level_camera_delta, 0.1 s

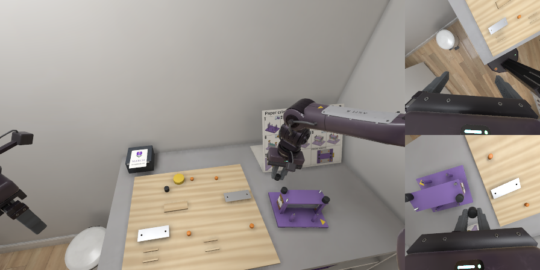R 287 583 457, 0 100 0, -98 0 18, 21. L -385 388 203, 0 100 0, 89 0 -45, 110. Base. Camera 739, 0 64 77, 100 0 0

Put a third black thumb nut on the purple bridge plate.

R537495493500467499491 L500500500 B500500500
